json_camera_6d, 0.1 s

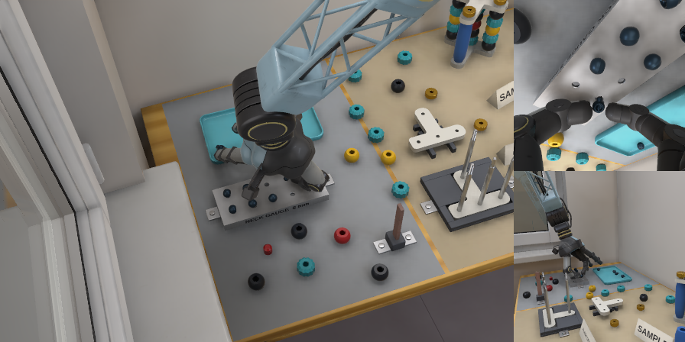R 55 4 1152, 16 35 92, -84 -44 31, 14, tips 0 -20 158, 30 123 158, 0 17 160, -30 123 158. Base. Camera 1715, -8 -62 -78
{"arm": {"position": [0.055, 0.004, 1.152], "rotation": [-0.517, 0.828, -0.217, -0.840, -0.442, 0.315], "gripper": 0.014, "thumb": [0.000, -0.020, 0.158], "index": [0.030, 0.123, 0.158], "middle": [0.000, 0.017, 0.160], "ring": [-0.030, 0.123, 0.158]}, "base": [0.000, 0.000, 0.000]}

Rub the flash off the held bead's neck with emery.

{"arm": {"position": [0.055, 0.004, 1.153], "rotation": [-0.570, 0.755, -0.326, -0.818, -0.479, 0.319], "gripper": 0.014, "thumb": [0.000, -0.021, 0.158], "index": [0.030, 0.124, 0.157], "middle": [0.000, 0.017, 0.160], "ring": [-0.030, 0.125, 0.157]}, "base": [0.000, 0.000, 0.000]}
